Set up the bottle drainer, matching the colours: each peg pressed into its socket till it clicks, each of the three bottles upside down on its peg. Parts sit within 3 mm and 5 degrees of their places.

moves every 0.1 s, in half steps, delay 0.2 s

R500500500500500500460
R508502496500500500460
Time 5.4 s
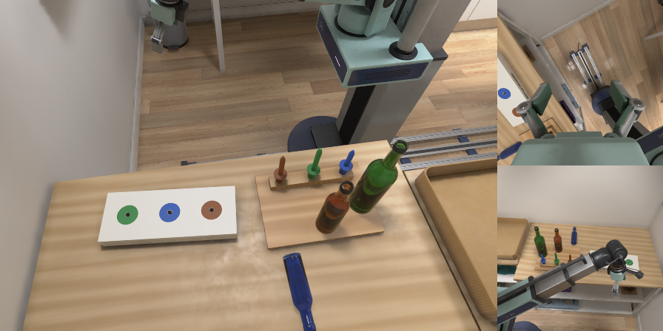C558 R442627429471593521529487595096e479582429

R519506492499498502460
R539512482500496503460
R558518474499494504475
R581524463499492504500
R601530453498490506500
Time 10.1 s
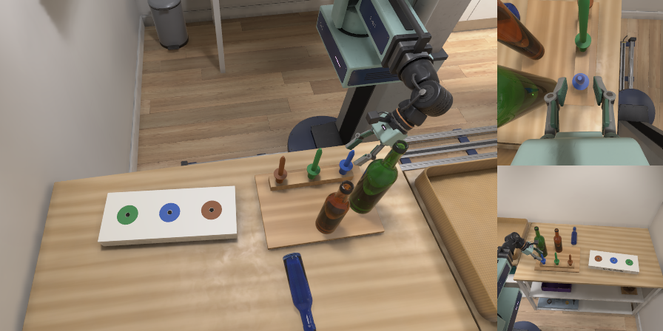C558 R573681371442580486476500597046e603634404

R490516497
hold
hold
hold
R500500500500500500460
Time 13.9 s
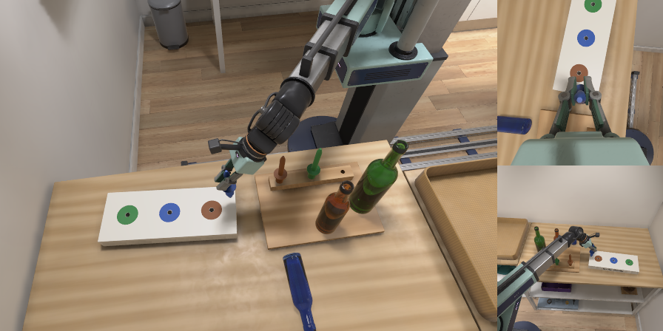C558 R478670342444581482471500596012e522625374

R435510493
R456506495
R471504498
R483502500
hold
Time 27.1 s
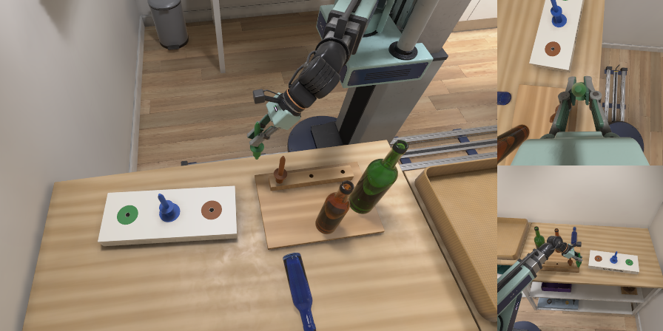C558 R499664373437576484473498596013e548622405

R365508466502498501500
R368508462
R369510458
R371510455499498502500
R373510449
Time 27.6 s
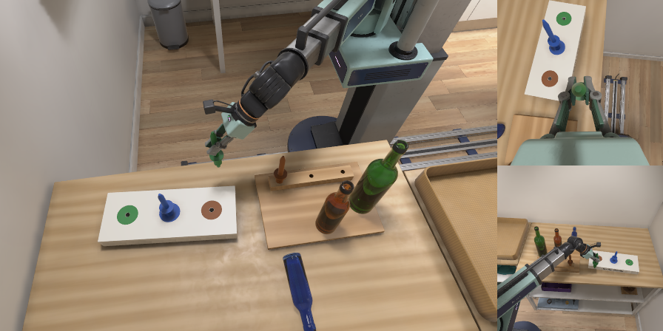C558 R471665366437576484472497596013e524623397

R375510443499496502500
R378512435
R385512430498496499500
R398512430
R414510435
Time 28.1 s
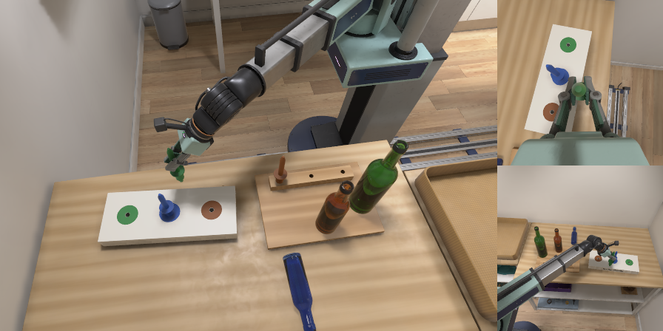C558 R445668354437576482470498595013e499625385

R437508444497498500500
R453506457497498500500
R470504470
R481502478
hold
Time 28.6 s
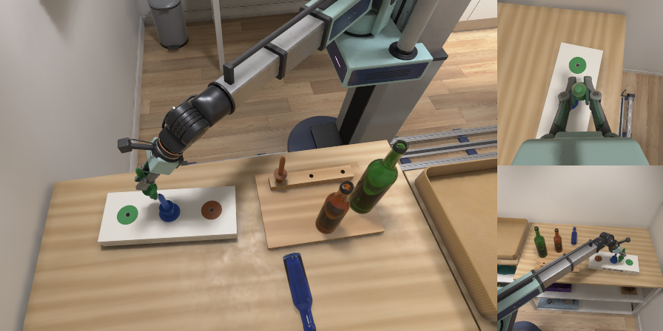C558 R429670342438576480469499595013e482627373

R495500494
hold
hold
hold
hold
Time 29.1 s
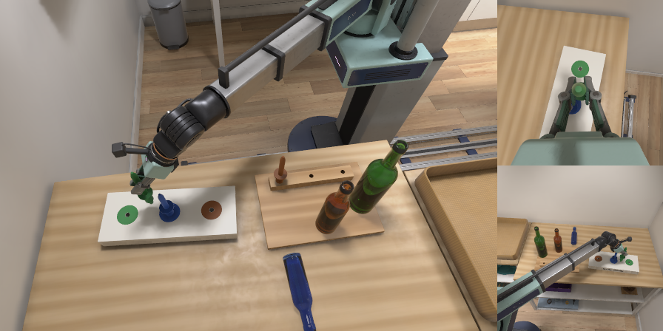C558 R427670340438576480469500595013e479627370

hold
R488500496
R473500489
R448504483
R428506476
R422512474
R427516474
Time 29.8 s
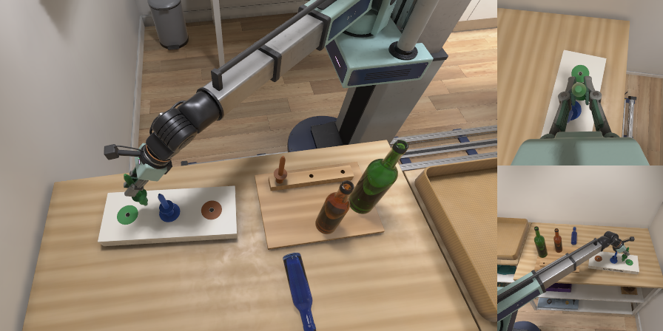C558 R422670338438576480469500595013e476627369

R445518483
R463518489
R482520494
R494520498
R498518499
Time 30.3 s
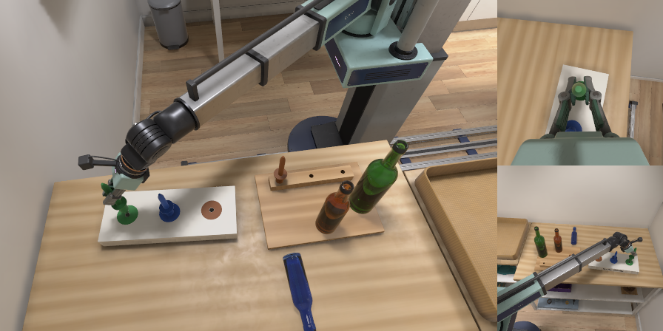C558 R410673334438576480469500595013e463630364

R500516500
R500514500
R500512500
R500510500
R500508500
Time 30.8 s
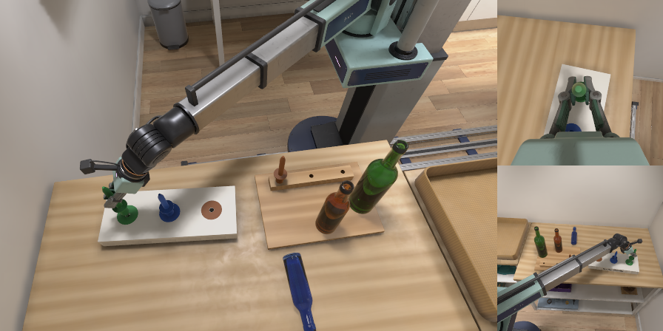C558 R409677334438576480469500595013e462633363

hold
hold
hold
R500510500
R500518500
R500526500501500498500
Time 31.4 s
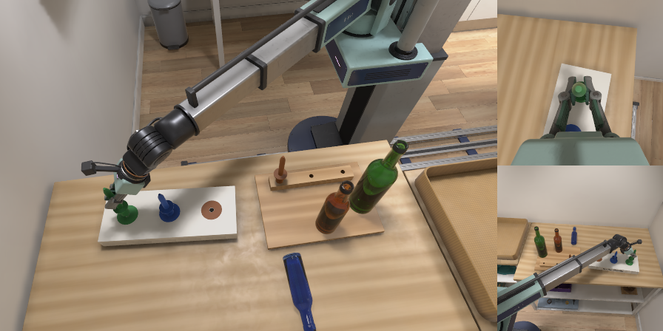C558 R409678334438576480469500595013e462635363

R500534500
R498540499502500497500
R498536499502500497500
R498542499504500495500
R497546498
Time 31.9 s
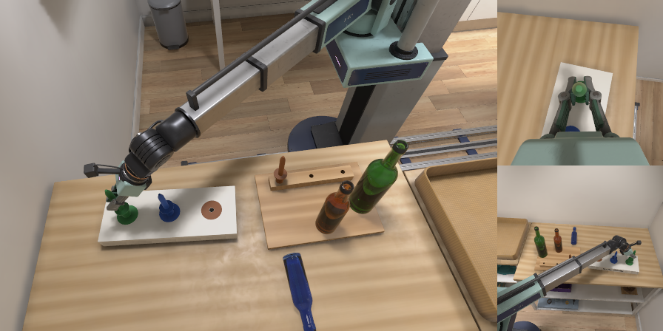C558 R409681334437575480469500595013e462637363

R497544498
R498532499
R498524499
R500512500501500498500
R500502500500500500500
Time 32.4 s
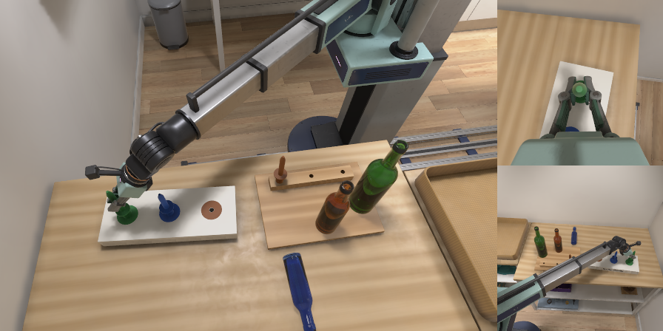C558 R409683334438576480469499595013e462639363

R500496500
R500494500
hold
hold
R500494500499500502533
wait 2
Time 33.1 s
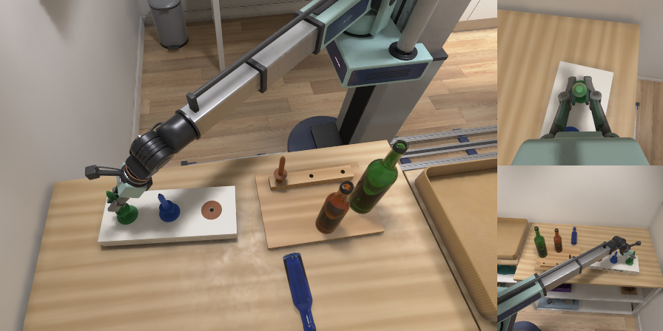C558 R409683334438576480469499595013e462638363

hold
hold
hold
hold
hold
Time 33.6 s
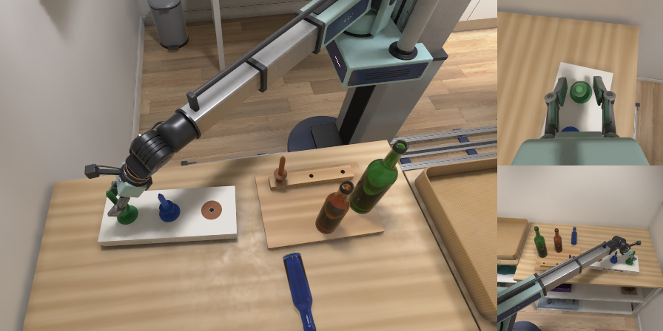C558 R409682334437575480469499595046e462638363

R509490504
R520478507
R536460512
R551448516
R574440521
R597436528
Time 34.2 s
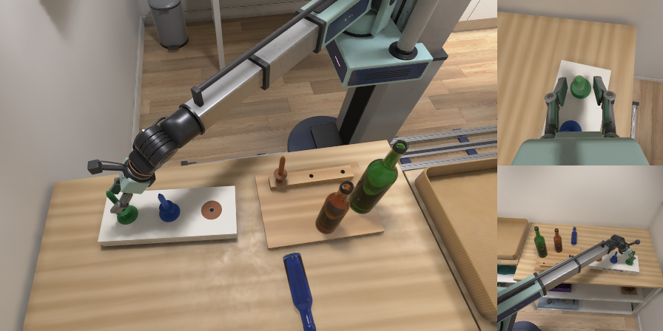C558 R413678335437575480468499595046e465635364

R616444533499500502500
R626454535
R630466534498500503500
R632476535
R633484533
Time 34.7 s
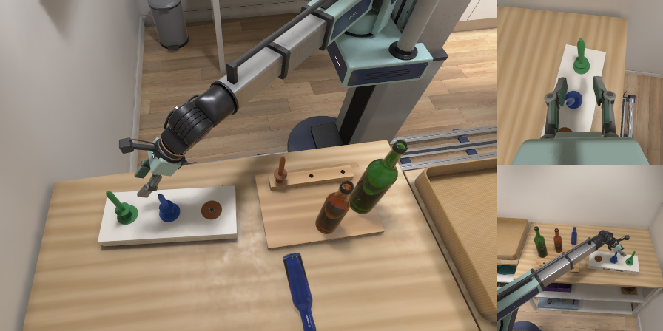C558 R434666341437574479468500595046e484625371

R636488533499500502500
R636492533499498502500
R636496533499498502500
R635498534
R635500534499500502500
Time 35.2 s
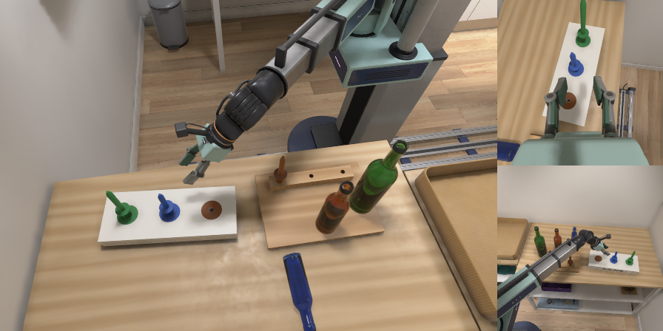C558 R463663348435573478468500595046e511623380

R637502534500500503500
R637504534500498503500
R636506536
R635506534500498500500
R633506536499498502500
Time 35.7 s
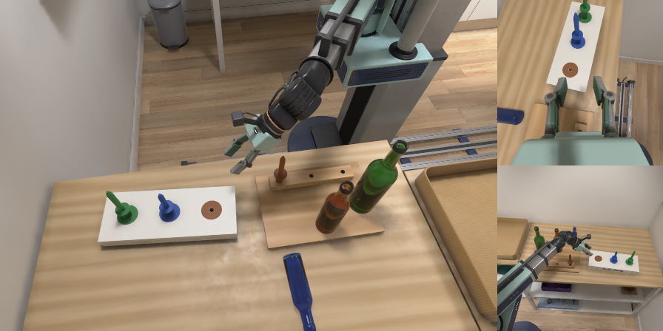C558 R491663355434572477467500594046e537623390

R632508535
R622508535
R607508531500498500500
R583506526
R563506520
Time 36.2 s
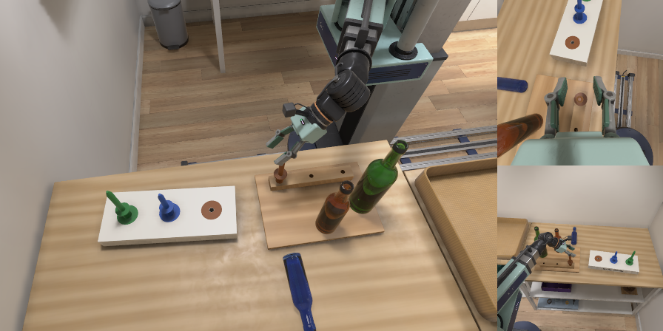C558 R518664363434571476466500594046e561625399

R540504513
R527502508
R515502504
R509500502
hold
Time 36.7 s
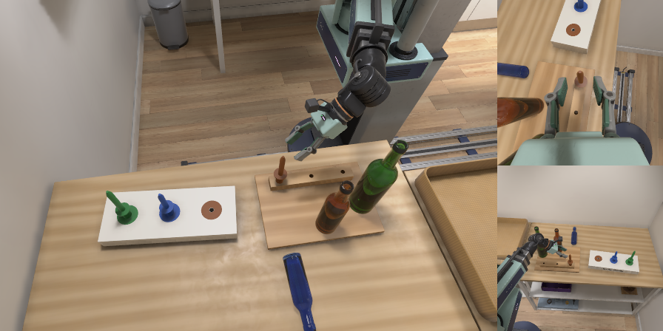C558 R529665366434571476466500594046e572626404

R502500501
hold
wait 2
R494512498
R486526495
R473548489
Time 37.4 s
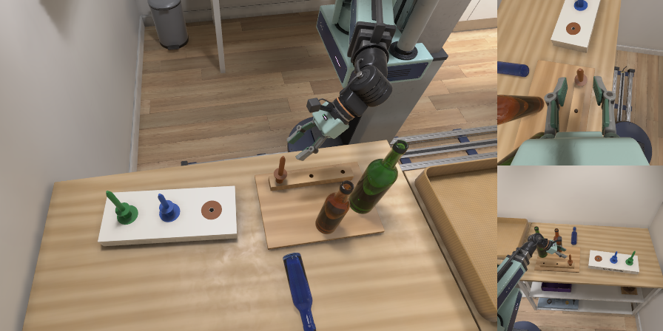C558 R530665366434571476466500594046e573626405

R462566487
R458572486
R461570485
R468556489
R476544492
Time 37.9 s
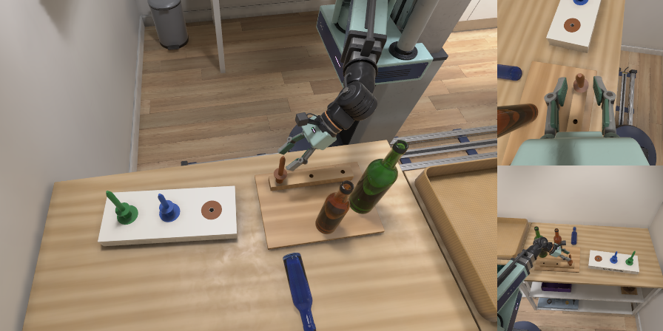C558 R524676364434571476466500594046e568634402

R484530495
R490518497
hold
hold
hold
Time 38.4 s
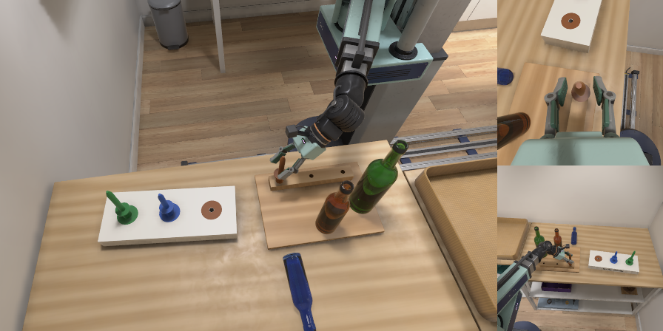C558 R519684362434571476466500594046e564641400

R500500500500500500460
R500500500500500500460
R500500500500500500460
R500500500500500500461
hold
hold
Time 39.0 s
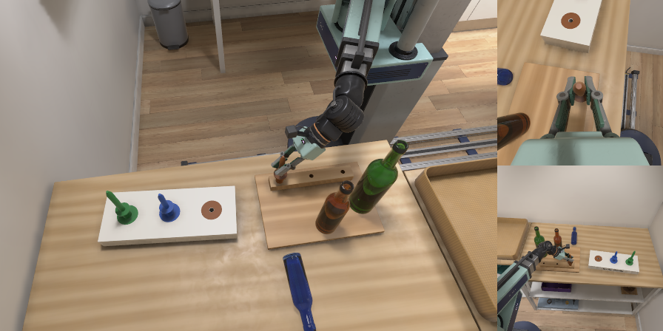C558 R519684362434571476466500594013e564641400

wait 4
R498486499
R498470499
R497446500
R492430497500498500500
R462426481500494500500
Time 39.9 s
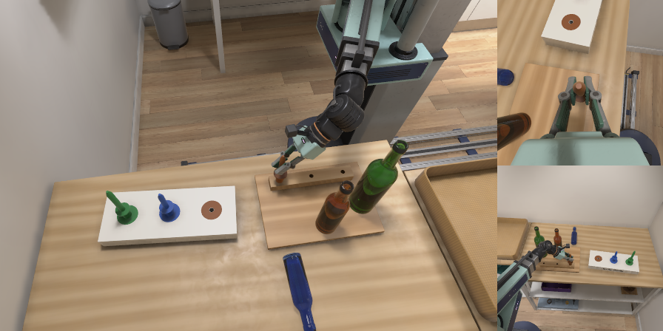C558 R519682362434571476466500594013e564640400

R427436464500490500500
R395460450500486500500
R380484444500484500500
R385502446499484502500
R398508453499486502500
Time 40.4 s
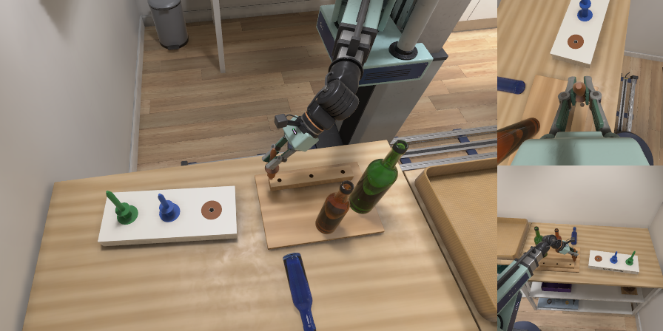C558 R510670358436572473461500592013e555629397

R421510462499490502500
R441508472500492500500
R460508480
R474506488
R485502494
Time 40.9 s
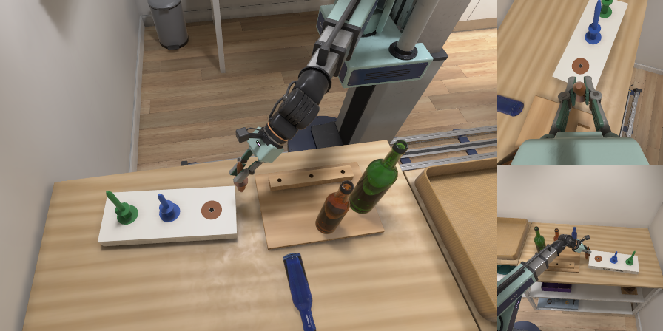C558 R490671348438571467453500588013e536630389

R492500497
R496500499
hold
hold
hold
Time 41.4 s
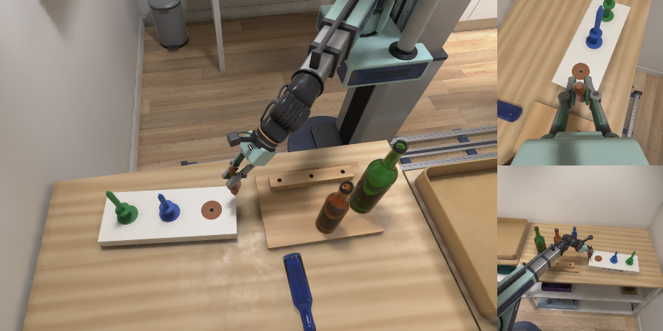C558 R486671346439571466452500588013e533631388

hold
R489500494
R475502486
R452504474
R435508463499500502500
R427512460
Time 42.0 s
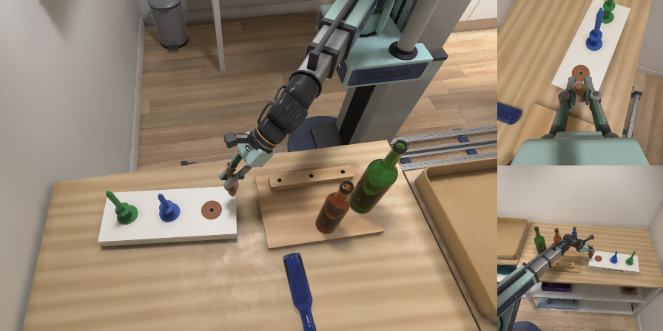C558 R484671345439571466452500588013e531631387

R433516462
R448516473
R468518483
R483518492
R492518497
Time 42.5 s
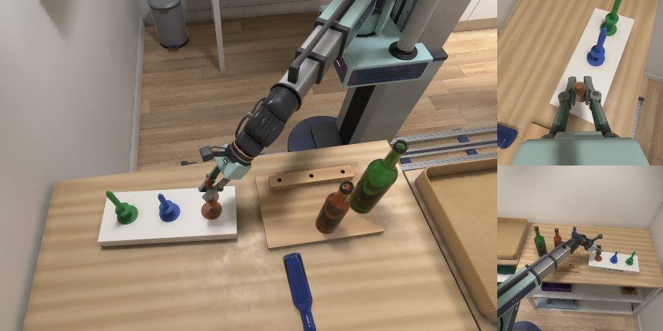C558 R471674338438571466452500588013e519633379

R498518499
R500516500
R500514500
R500512500
R500510500
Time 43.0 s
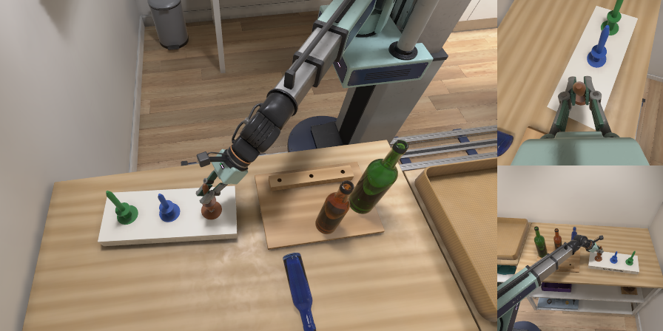C558 R469678337438571466452500588013e518636378

R500510500
R500506500
hold
hold
R500510500
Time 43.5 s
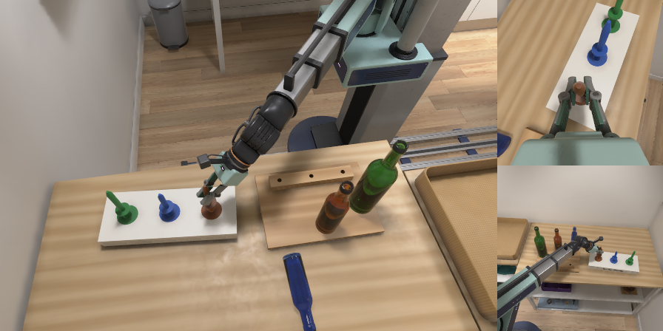C558 R469680337438571466452500588013e517638378

R500518500
R500524500501500498500
R498528499
R498528499
R498530499502500497500
R498534499
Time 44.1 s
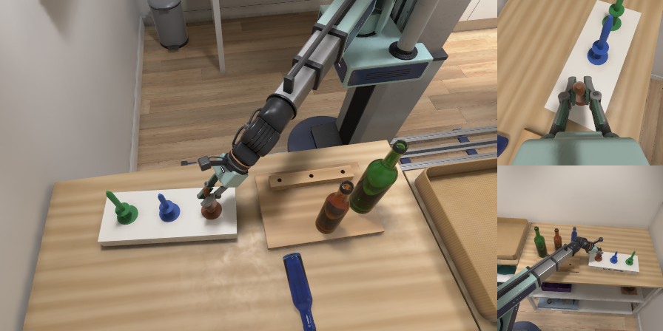C558 R469682337438571466452500588013e517640378

R497532498
R498528499
R498526499
R498520499
R498510499501502498500
R500504500
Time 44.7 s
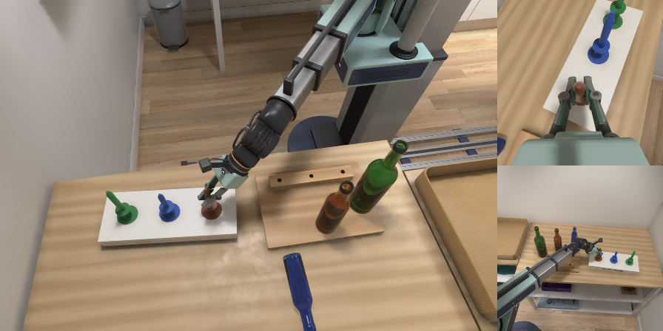C558 R469684337438571466451500587013e517642378

R500498500500500500500
hold
R500496500
hold
hold
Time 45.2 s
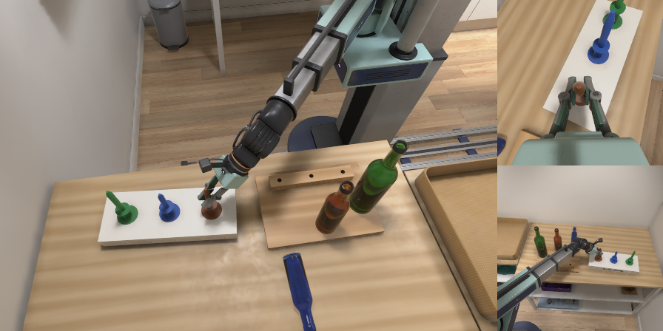C558 R469684337438571466452500588013e518642378

R500496500500500500533
hold
hold
hold
hold
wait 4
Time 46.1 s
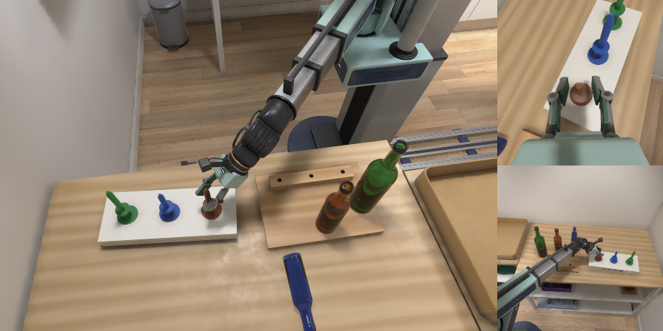C558 R469683337438571466452500587046e518641378

hold
R508492506500500500540
R519480512
R537462521
R553450525497498500500
R577450528490490507500
R595460527482482514500
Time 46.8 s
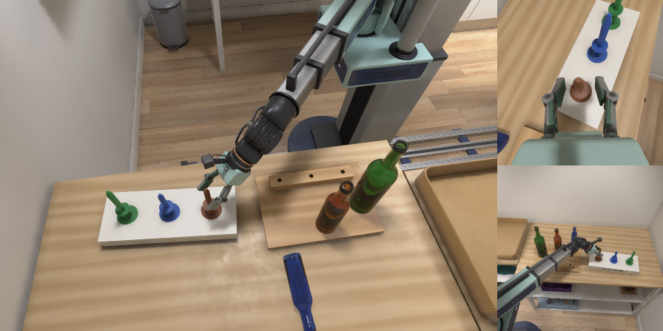C558 R472680339438571466452500588061e520639380

R602480525474474521500
R600496518472468524500
R592508512470466523500
R586514510470464523500
R581518509471464521500
